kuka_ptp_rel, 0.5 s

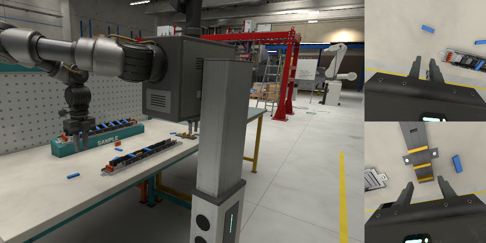R joints 88 69 -121 105 -59 -9 -63, 394 -495 54, 0 0 -100, 11 -99 0, 62. L joints 102 46 -123 138 -67 -12 4, 353 300 146, 0 0 -100, 11 -99 0, 22. Torso joints 858. Base. Camera -505 712 476, 62 -75 -23, -76 -64 4

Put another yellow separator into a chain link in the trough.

R: PTP_REL {A1 -3.74, A2 -1.42, A3 -0.34, A4 -2.43, A5 3.78, A6 -0.88, A7 -1.17}
L: PTP_REL {A1 0.00, A2 0.05, A3 -0.01, A4 0.04, A5 0.00, A6 -0.03, A7 -0.02}
